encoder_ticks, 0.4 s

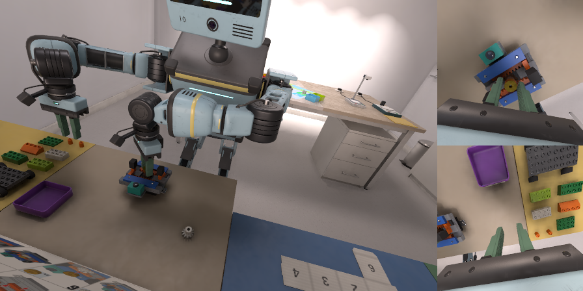R joints 133 73 -90 117 95 -95 44, 454 -370 142, 1 0 -100, 0 -100 0, 28. L joints 127 -6 -94 82 -87 85 -137, 454 -121 80, 0 -1 -100, -70 -71 1, 31. Torso joints 271. Base. Camera 923 126 514, -85 -7 -52, -18 97 17
3565,2877,1019,3376,3129,968,2550,28,3496,1978,975,2982,1053,3018,492,31,271,0,0,2048

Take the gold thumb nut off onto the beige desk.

3565,2877,1019,3376,3129,968,2550,28,3496,1978,975,2982,1053,3018,492,0,271,0,0,2048
